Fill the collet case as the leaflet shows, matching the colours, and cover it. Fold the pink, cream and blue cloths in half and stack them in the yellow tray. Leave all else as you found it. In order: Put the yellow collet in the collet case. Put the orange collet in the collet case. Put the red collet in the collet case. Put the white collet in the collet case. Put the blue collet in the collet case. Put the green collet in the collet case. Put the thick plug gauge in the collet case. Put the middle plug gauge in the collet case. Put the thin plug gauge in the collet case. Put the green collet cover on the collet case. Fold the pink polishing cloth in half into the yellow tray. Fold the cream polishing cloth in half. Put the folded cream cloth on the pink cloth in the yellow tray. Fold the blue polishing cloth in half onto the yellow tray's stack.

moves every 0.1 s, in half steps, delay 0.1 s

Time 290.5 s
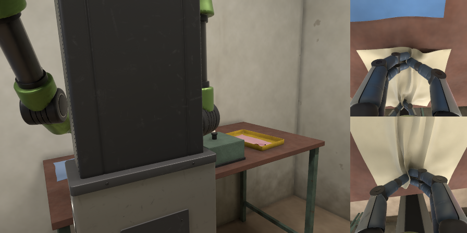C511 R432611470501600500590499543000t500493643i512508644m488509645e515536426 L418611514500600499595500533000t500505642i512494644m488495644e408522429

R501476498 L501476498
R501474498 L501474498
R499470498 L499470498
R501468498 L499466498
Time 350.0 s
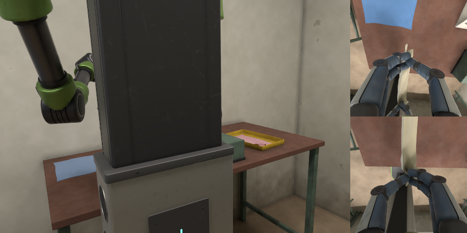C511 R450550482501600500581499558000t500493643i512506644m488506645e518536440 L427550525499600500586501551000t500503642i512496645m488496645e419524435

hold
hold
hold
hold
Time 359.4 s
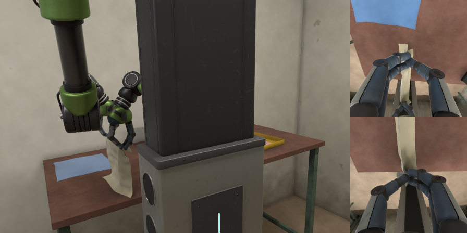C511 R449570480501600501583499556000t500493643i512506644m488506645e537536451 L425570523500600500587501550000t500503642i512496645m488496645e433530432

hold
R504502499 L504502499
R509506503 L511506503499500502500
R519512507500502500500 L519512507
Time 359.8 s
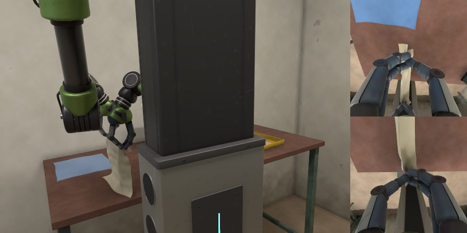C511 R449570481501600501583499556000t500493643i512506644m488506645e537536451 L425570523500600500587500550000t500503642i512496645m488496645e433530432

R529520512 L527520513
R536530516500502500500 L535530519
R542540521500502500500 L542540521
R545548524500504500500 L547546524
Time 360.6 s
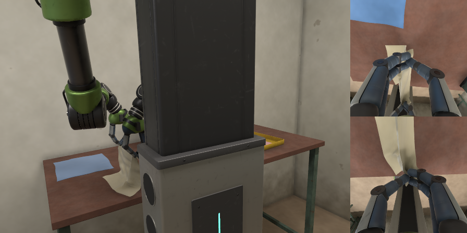C511 R461582487501600500584499554000t500493643i512506644m488506645e544536447 L437582529498600498587502550000t500503642i512496645m488496645e436529436

R549556525502504499500 L549554525
R549556525 L549554525
R549554525502504499500 L549554525
R549552525 L549550525
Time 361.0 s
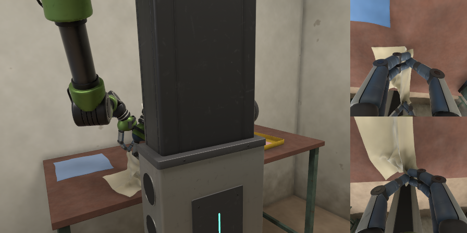C511 R469591492501600501585499552000t500493643i512506644m488506645e547536443 L444591534499600499587502550000t500503642i512496645m488496645e438527439

R547550524500502500500 L547548524
R545546524500502500500 L546546522
R544542522 L544540522
R542536521502504499500 L542534521
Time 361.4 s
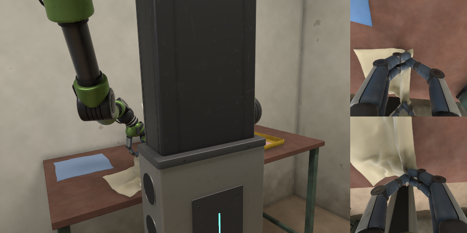C511 R476599496501600500586499551000t500493643i512506644m488506645e548535441 L452600538499600499587502550000t500503642i512496645m488496645e440525445

R539530518 L537528518
R531522514 L531522514
R524516512 L524516510
R517512508 L517512508
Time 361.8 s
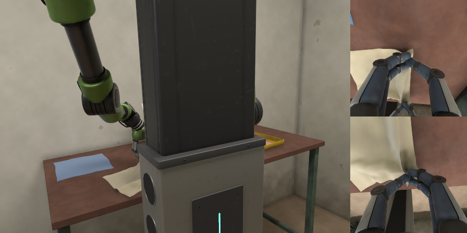C511 R482604499501600501587499550000t500493643i512506644m488506645e548535439 L458604541499600499587502550000t500503642i512496645m488496645e442522450

R510512505 L509512503
R504516501 L504516501
R499520498 L500518500
R497522497 L499520498
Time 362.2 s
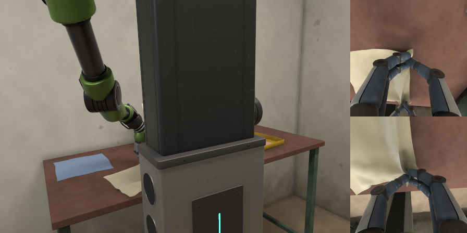C511 R484607500501600501587499550000t500493643i512506644m488506645e548535439 L460607542499600499587502550000t500503642i512496645m488496645e443520453

R497520497 L497520497
R497518497 L496518495
R497512497 L496512495
hold
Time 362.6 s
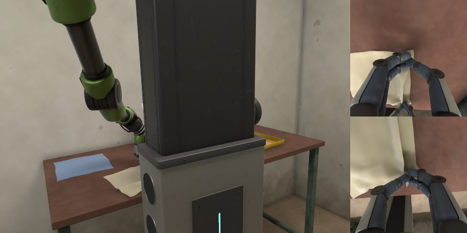C511 R483610500501600501587499550000t500493643i512506644m488506645e548535440 L459610542499600499587502550000t500503642i512496645m488496645e443519455

hold
L499500498
hold
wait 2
R501500498
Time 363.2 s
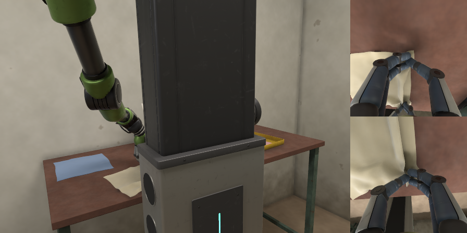C511 R483611500501600501587499550000t500493643i512506644m488506645e547535440 L459611542499600499587501550000t500503642i512496645m488496645e443518455

R501502498499500502500 L499500498499500502500
R501504498497500503500 L499502498
R499506498495500506500 L499502498497500505500
R500506500495500506500 L501502498498500507500
R499506498497500505500
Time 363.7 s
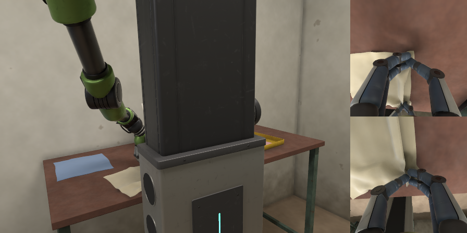C511 R483611500499600500587501550000t500493643i512506644m488506645e547535440 L459611542497600498587503550000t500503642i512496645m488496645e443518456

R499506498 L501502498
R504504499t500506498i500497499m500496498 L502500499498500501500t500496498i500504498m500504498
R506502500t500498501i500503501m500502501 L504500501t500504502i500496501m500497501
R507500502t500493502i500507502m500507502 L507498502t500511503i500491502m500491502
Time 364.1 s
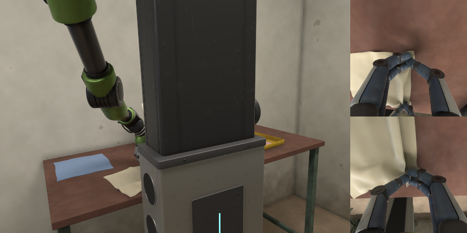C511 R483612500497600498587503550000t500494643i512506644m488506645e547535440 L459612542495600498587506550000t500503642i512496644m488496644e444517457

R507500502t500490503i500509502m500509502 L507498504
R509500503t500488502i500511502m500512502 L507498502t500511502i500490501m500490501
R511502503i500510502m500511502 L509498502i500495501m500494501
R511502503t500490501i500513502m500514502 L509498503t500511501i500493500m500491500
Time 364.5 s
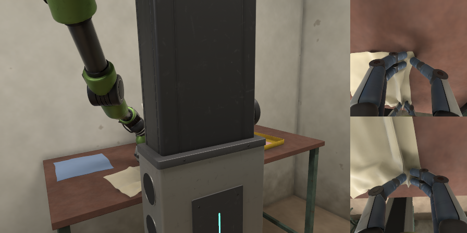C511 R484612501497600498587504550009t500486645i512512645m488512645e547535440 L460612543495600497587506550007t500512645i512488646m488488646e444515459

R511502503t500492501i500513502m500513502 L509498503i500496500m500495500
R511502503t500490500i500515501m500516501 L509498503t500513501i500493500m500493500
R513504502t500496500i500515501m500515501 L509498503t500511500i500496500m500496500
R513504502i500515501m500516501 L509498503t500513500i500493500m500494500
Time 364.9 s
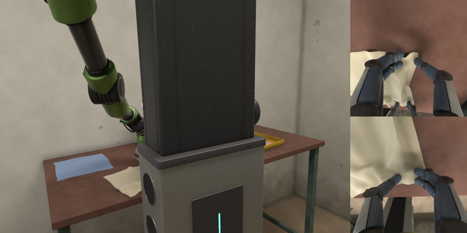C511 R485612501497600498587504550029t500475646i512521646m488521646e546535440 L462611544495600497587506550023t500521645i512481646m488480646e445514460

R513502502t500498500i500516501m500516501 L509498503t500511500
R513502502i500515501m500515501 L509498503t500511500i500493500m500494500
R513502502t500495499i500515500m500514500 L510498505t500510500i500493500m500493500
R511502503 L510498505t500508500
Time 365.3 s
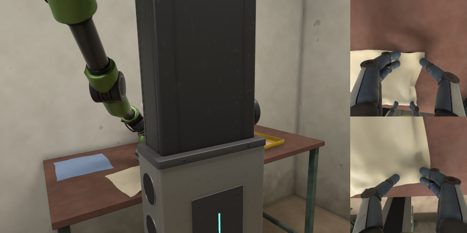C511 R487612502497600498587503550044t500472646i512532646m488532646e546535439 L463611545495600497587506550042t500533645i512474647m488474646e446513462

R511502503t500497500i500508501 L507500504
Ri500504501m500504501 Lt500501500
Ri500501501m500501501 Lt500499501
Ri500500501m500499501 Lt500498501
